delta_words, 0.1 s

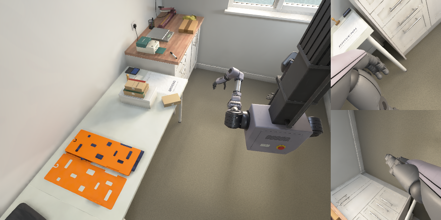R 846 1090 1140, -53 -13 84, 18 95 26, 29, tips 55 104 74, 30 143 97, 5 153 102, -20 145 98, -44 122 85. L 472 1220 1295, 10 99 -11, 88 -14 -46, 71, tips 15 -4 125, 24 -90 125, 5 -91 125, -15 -91 122, -37 -90 108. Base. Camera 1259, -3 76 65, 100 4 0

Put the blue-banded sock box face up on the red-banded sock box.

R right 0 open 1i500500500m500500500r500500500l500501500 L left 41 down 7 near 13 tipaway 3 ccw 4 tipleft 13 open 1t500500500i500501499m500500500r500500500l500500500 B500500500
